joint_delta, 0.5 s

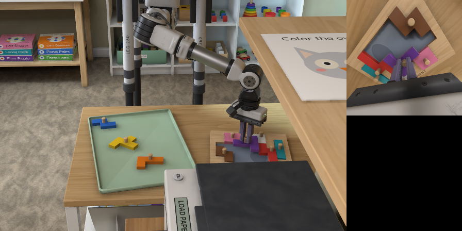R joints 9 104 -109 87 -74 73 106, 727 301 49, 0 1 -100, -54 -84 -1, 12. Torso joints 573. Base. Camera 2071 99 903, -87 -2 -50, -3 100 1

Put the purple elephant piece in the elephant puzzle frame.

R499495495500495494501488 B500500500
